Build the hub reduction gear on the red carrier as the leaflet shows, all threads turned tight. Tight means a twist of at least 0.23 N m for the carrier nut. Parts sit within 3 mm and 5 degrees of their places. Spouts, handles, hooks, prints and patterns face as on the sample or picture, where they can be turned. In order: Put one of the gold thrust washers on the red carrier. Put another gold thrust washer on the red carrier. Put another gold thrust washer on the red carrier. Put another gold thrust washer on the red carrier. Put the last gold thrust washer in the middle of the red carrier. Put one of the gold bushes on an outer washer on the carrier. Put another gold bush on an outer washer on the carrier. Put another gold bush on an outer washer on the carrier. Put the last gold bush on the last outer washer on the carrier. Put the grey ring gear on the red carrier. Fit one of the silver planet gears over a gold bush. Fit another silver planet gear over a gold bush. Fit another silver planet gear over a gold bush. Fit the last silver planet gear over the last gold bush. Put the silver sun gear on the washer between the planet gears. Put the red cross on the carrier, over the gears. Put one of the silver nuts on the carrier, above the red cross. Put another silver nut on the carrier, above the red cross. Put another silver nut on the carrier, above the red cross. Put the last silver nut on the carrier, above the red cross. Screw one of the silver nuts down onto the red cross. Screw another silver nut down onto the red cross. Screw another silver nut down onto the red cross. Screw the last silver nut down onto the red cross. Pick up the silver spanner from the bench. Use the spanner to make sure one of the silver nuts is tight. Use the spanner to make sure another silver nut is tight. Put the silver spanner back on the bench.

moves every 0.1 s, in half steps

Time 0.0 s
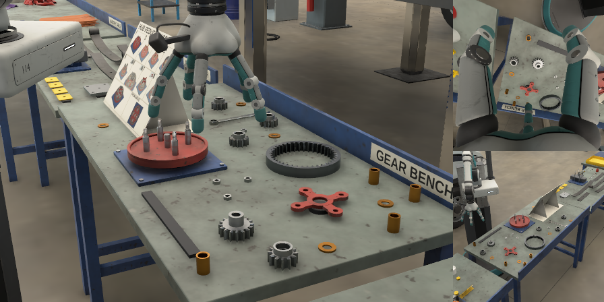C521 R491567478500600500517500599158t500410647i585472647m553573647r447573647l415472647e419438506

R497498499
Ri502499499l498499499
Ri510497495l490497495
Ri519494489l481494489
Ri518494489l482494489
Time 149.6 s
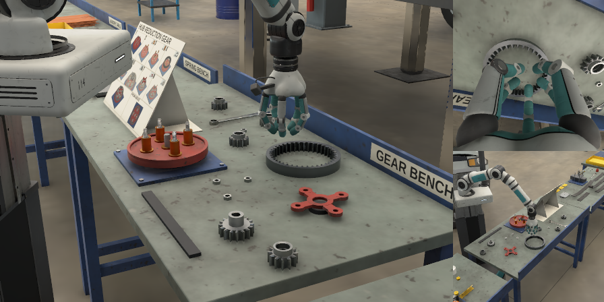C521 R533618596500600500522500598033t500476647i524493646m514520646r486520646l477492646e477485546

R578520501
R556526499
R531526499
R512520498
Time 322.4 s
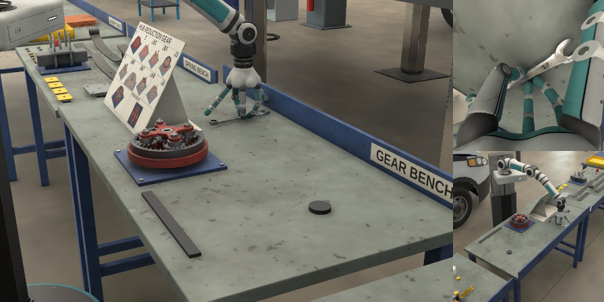C521 R510638688500600500552500414018t500483647i611464631m510514647r490514647l389464631e431519652

Rt500503500m497496500r503496500
Rt500499500m500499500r503496500
Rt500506497m498496497r502496498
Rt500507496i499500501m497495497r502497497l501500501
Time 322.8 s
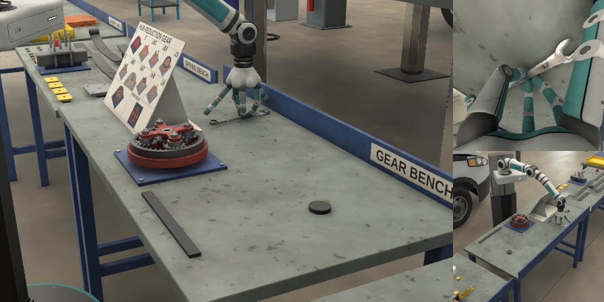C521 R510637688500600500552500414012t500485647i612464630m508511647r493511647l388463630e431519652

Ri498501502r503496497l502501502
Rt500505498i497501502m497495497r503496497l503501502
Rt500505498i497501503m496494497r503495497l503501503
Rt500506497m496494496r504495496
Rt500507496i495502504m496493496r504494496l505502504
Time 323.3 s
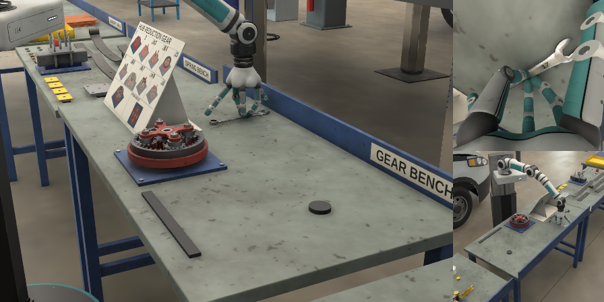C521 R510637688500600500552500414008t500489645i609465633m507511647r493510646l391465633e431519652

Rt500508496i497501502m495492495r504493496l503501502
Rt500509495r505493495l502501502
Ri497501502m494491494r505492495l503501502
Rt500510494i494502504m494490494r506491494l504501503
Rt500511493m494490493l503501502
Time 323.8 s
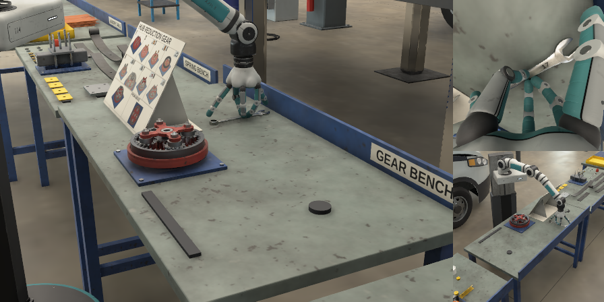C521 R510637688500600500552500414008t500489645i605466636m507511646r493510646l396466636e431519652

R496498497t500512493i495502504m493489493r507490493l503501502
hold
Rt500513492i497501502m492488492r507489492l504501502
Rt500514491m492487491r508488492l504501502
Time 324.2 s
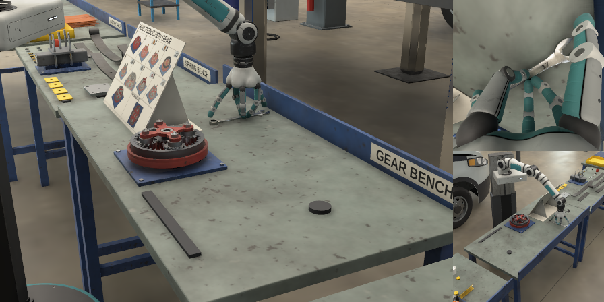C521 R510637688500600500552500414007t500489645i597469641m506511646r493510646l402468640e431519652

Rt500515490r508488491l504501503
Ri497501501m491486490r509487491l504501503
R497496499t500516489i497501502r509486490l504502502
Rt500517488i496501502m491485489r509486489l502501501
Rt500518488m490485489r510485489l502501501
Rt500519487i497501501m490484488r510485488l503501501
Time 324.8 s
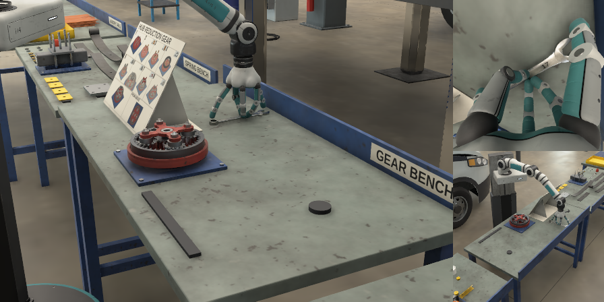C521 R510637688500600500552500414007t500489645i592470643m506511646r493510646l407470643e431519652

Ri497501501r511484488l504501502
hold
hold
Ri499500501l502501501
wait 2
R496494497
R496490497
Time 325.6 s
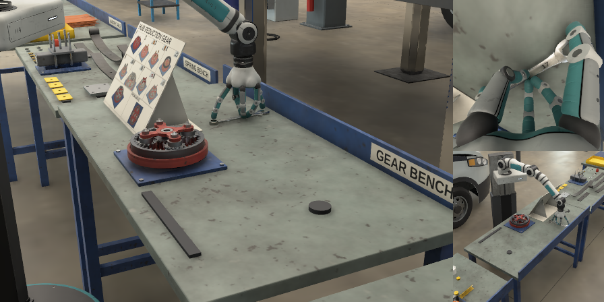C521 R510637688500600500552500414007t500489645i590471645m506511646r494510646l411471645e431519652

R499484498
R499480498
R498476496
R496472493
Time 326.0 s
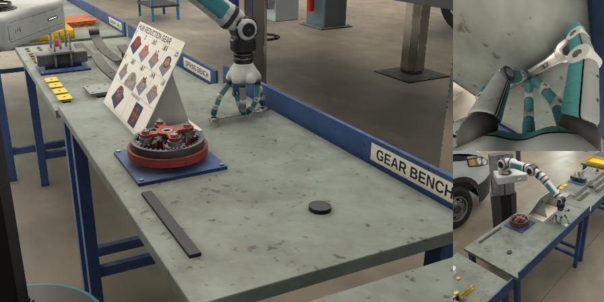C521 R510634688500600500552500414007t500489645i590471645m506511646r494510646l411471645e431515652

R496468489500496500500
R496464484500490500500
R494468481498484501500
R494472476498480501500
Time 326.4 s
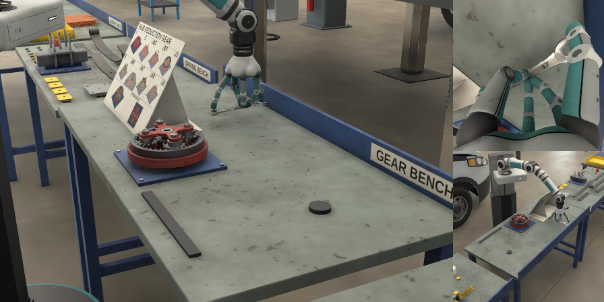C521 R509628685500600500558500418007t500489645i590471645m506511646r494510646l411471645e431508651

R494476473500478500500
R494478473500478500500
R494482472500478500500
R494482473500476500500
